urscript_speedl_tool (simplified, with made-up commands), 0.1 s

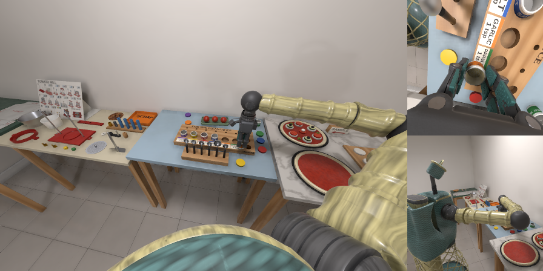R 204 501 524, 1 100 0, 19 0 98, 39. Base. Head -24 41. Camera 591, 0 66 75, 100 0 0

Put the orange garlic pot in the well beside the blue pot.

speedl(in_tool([0.188, 0.123, -0.006, 0.00, 0.00, 0.00]), a=5)
rq_move(175)
set_base([0.000, 0.000, 0.00])
set_head([0.00, 0.00])
